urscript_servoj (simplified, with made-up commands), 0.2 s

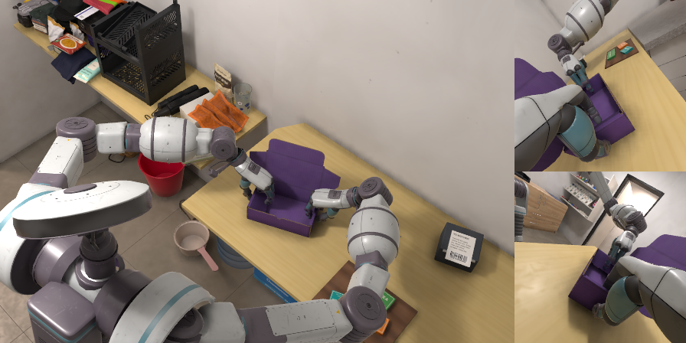R joints 72 38 -68 65 121 -77 -91, 732 -172 937, -2 26 -96, -26 93 26, 0, tips 21 42 153, 25 68 153, 9 57 76. L joints 75 39 -79 95 86 -47 -28, 679 14 942, 6 -7 -100, -26 96 -8, 23, tips 22 -27 153, 22 -87 154, 9 -54 89. Torso joints 550. Base. Camera -293 -599 2486, 53 34 -77, 57 -82 3
right: servoj([1.2614, 0.6609, -1.1831, 1.1322, 2.1077, -1.3474, -1.5969])
right: rq_move(255)
right: set_thumb([0.021, 0.042, 0.153])
right: set_index([0.025, 0.068, 0.153])
right: set_middle([0.009, 0.057, 0.076])
left: servoj([1.3121, 0.6791, -1.3769, 1.6527, 1.4998, -0.8213, -0.4869])
left: rq_move(205)
left: set_thumb([0.022, -0.027, 0.153])
left: set_index([0.022, -0.087, 0.154])
left: set_middle([0.009, -0.054, 0.089])
set_torso([0.550])
set_base([0.000, 0.000, 0.0000])

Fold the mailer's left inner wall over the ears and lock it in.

right: servoj([1.2569, 0.6485, -1.1886, 1.1115, 2.1061, -1.3521, -1.6034])
right: set_thumb([0.022, 0.051, 0.150])
right: set_index([0.026, 0.064, 0.152])
right: set_middle([0.009, 0.056, 0.078])
left: servoj([1.3379, 0.6675, -1.3931, 1.6467, 1.4739, -0.8653, -0.4560])
left: rq_move(216)
left: set_thumb([0.022, -0.030, 0.153])
left: set_index([0.022, -0.082, 0.154])
left: set_middle([0.009, -0.054, 0.090])
set_torso([0.549])
set_base([0.000, 0.000, -0.0002])
